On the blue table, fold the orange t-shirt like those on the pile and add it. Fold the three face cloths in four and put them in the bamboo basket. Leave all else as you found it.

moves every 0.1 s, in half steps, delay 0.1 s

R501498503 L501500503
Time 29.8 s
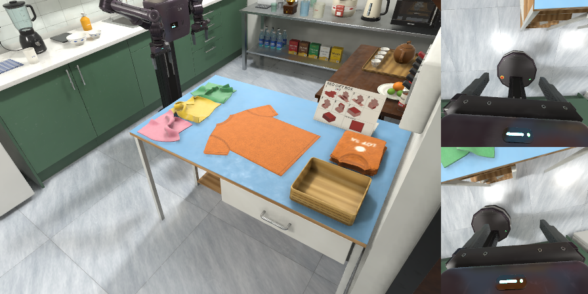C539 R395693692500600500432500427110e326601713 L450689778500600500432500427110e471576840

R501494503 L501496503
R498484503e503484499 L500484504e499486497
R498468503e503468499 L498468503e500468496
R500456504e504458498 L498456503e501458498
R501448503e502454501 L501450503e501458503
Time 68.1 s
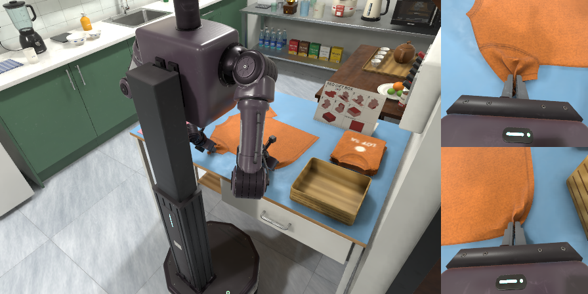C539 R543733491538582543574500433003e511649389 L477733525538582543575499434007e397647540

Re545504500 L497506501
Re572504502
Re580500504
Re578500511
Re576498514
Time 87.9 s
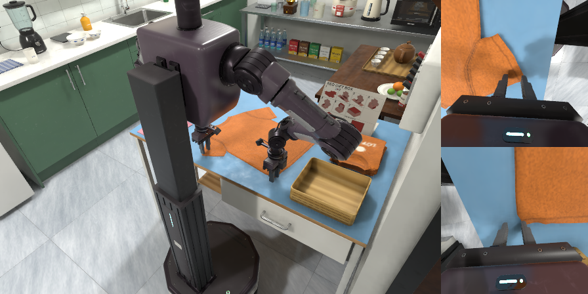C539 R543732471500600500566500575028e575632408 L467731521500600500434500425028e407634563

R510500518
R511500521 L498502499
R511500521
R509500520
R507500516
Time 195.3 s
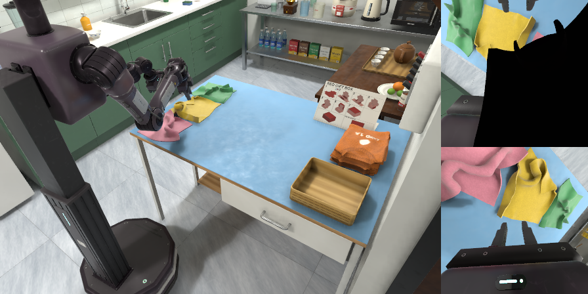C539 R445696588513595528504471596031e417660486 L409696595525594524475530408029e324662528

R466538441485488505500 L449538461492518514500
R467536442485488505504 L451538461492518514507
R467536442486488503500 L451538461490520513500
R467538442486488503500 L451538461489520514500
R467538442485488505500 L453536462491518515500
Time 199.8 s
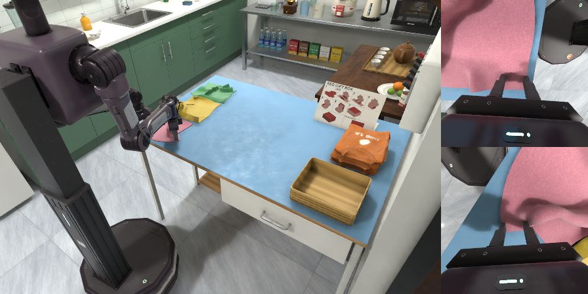C539 R427733554500600501482499598037e409666466 L379733573500600500438500421039e310666516

R498504499498500499490 L502502501500500500490
R498504496498500499497 L502504501500500500497
R498504496498500499490 L502502501500500500490
R499504497498500499490 L502502501
R499504497498500499492 L501504503500500500497
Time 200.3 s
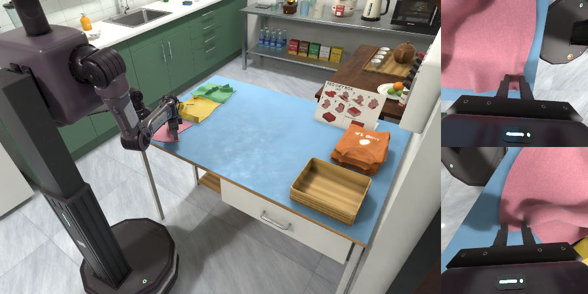C539 R426733554500600501483499598017e409665466 L380733574500600500438500421020e311666516

hold
R498504499500500500493 L500504500500500500494
L501504503
R498504499500500500497 L501504503500500500497
L501504503
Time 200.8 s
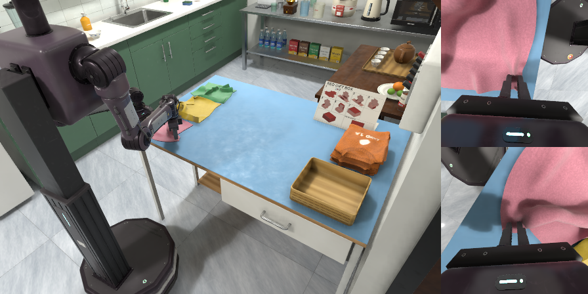C539 R426733554500600501482499598011e410665467 L380733574500600500438500421012e312666517

R498502499498500499497 L502504501500500500497
R500504500 L501504503
R500504500 L501504503
L501504503
L502504501
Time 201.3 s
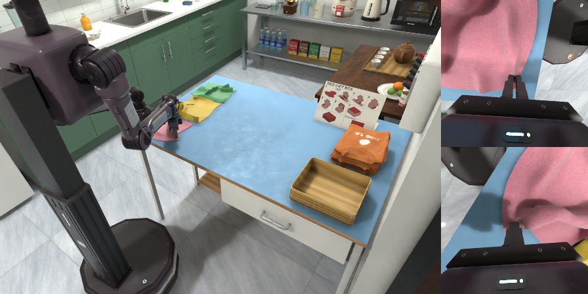C539 R426733554500600500482500598000e410665467 L381733575500600500438500421006e313665518

L502504501500500500490
L500504500
hold
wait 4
R499504497
R498502492
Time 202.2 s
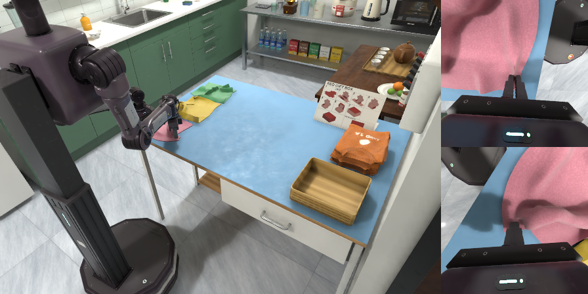C539 R426733554500600500482500598000e410665467 L381733576500600500438500421004e313665518

R499502483
R500502474
R498502468
R498504466
R498502466
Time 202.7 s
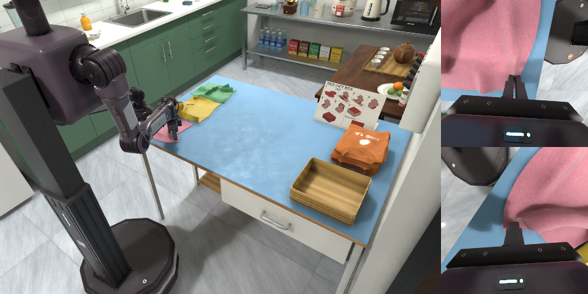C539 R426733549500600500482500598000e409666461 L382733576500600500438500421004e313665518

R499504467499500502500
R499504471
R499502476
R500504481
hold
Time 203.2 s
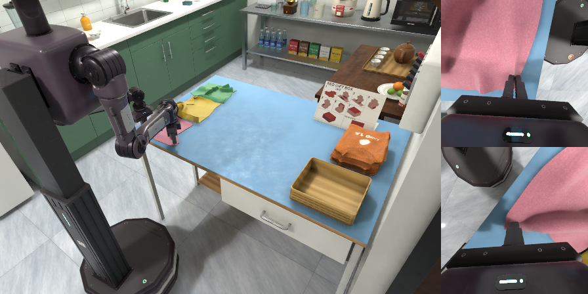C539 R426733543500600501482499598000e407666456 L382733576500600500438500421004e313665518

hold
hold
R501496494
R501488494498502499519
R500478496500512500500
R497472498500520500538
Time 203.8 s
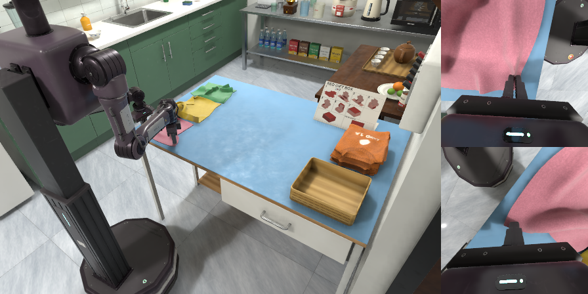C539 R426731542500600500486500599002e406666455 L382733576500600500438500421004e313665518

R492474502498526499500
R490476505498528499531
R489480507498528499500
R489486507498526499500
R491494506500518500500
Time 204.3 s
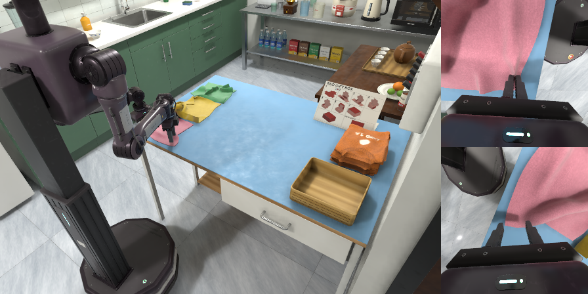C539 R424726543500600499509501600047e405666456 L382733576500600500438500421004e313665518

R494498501
hold
hold
R498500499
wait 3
R500504500501514498500
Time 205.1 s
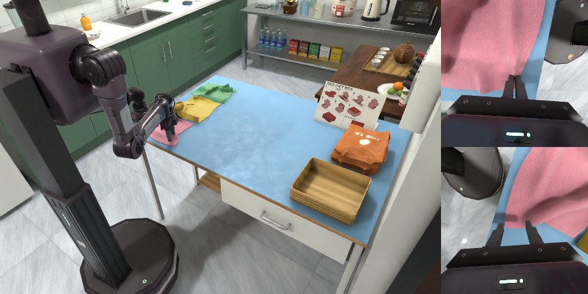C539 R423725544500600499515501599047e404666456 L382733576500600500438500421004e313665518

R501512503501530498500
R502518504500536500500
R501522503502534501500
R499522502503520499500
R500520500
